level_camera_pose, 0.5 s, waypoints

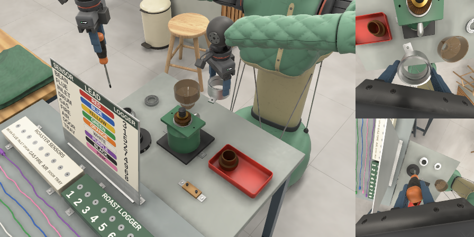R -260 587 867, 0 100 -1, 17 1 99, 29. L 97 794 903, 0 100 0, -43 0 90, 76. Camera 989, -4 72 69, 100 5 0
R435647467500600499517501599029 L524699476500600500457500590076

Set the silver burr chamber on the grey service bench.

R435646467500600499517501599023 L526729477500600500523500597066
